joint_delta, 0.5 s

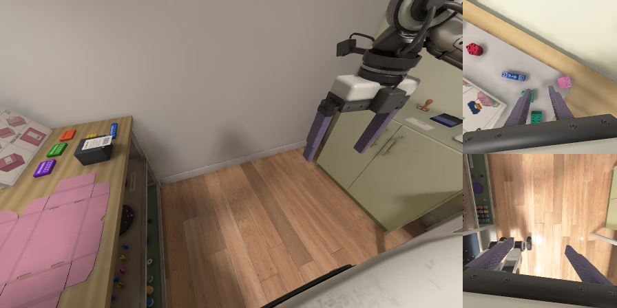R joints 116 79 -88 120 -71 111 -126, 330 -360 307, 0 0 -100, -16 -99 0, 128. L joints 59 107 -95 67 106 -61 -96, 139 779 66, -8 11 -99, 80 60 0, 44. Torso joints 393. Base. Head -20 43. Camera 147 -29 566, 68 -25 -69, -35 -94 0

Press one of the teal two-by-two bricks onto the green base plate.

R500501500500500500499500 L533560434561581531424500
